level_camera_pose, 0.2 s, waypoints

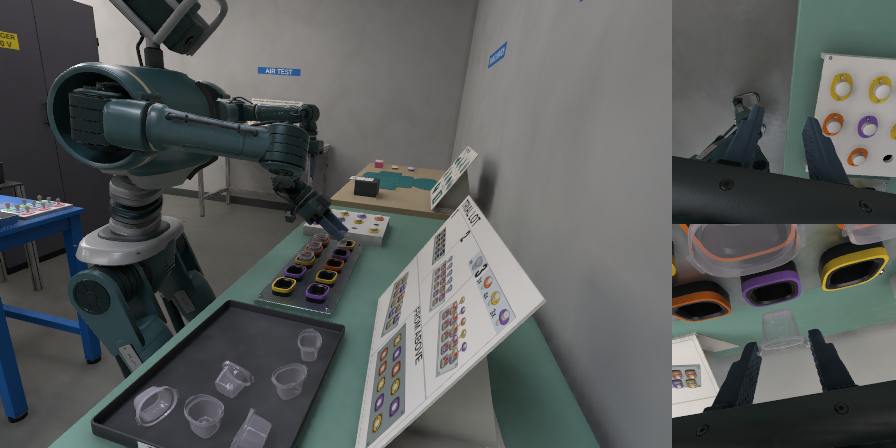R 38 327 920, 77 62 -18, 23 0 97, 46. L -93 242 1310, 0 100 1, 92 1 -38, 38. Base. Camera 414, 2 31 95, 100 -7 0
R509582480577562482523500597046 L477560578500600501592501462038 B500500500

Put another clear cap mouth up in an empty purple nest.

R510583481577562482523500597044 L477560577
